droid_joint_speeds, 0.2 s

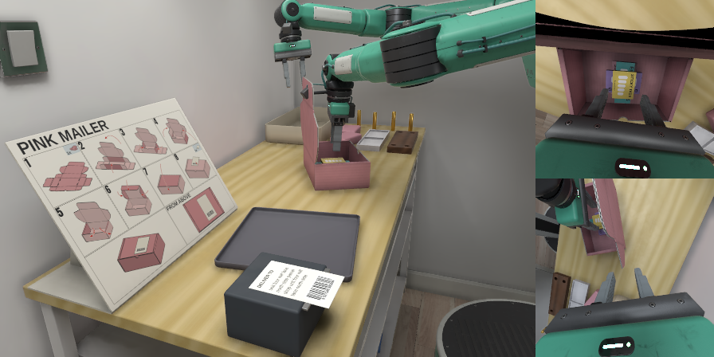R joints 84 23 -74 54 93 -98 -74, 751 -180 251, -14 23 -96, 96 27 -8, 36. L joints 78 11 -93 80 77 -80 80, 617 -39 98, 5 -3 -100, 17 -99 4, 60. Torso joints 683. Base. Camera 545 1101 407, 22 -91 -34, -97 -22 -4

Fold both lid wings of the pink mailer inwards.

[0.00, 0.00, 0.00, -0.01, 0.00, 0.00, 0.00, 0.67, 0.11, 0.28, 0.08, 0.52, -0.09, 0.12, -0.36, 0.46, 0.001, 0.000, 0.000, 0.00]
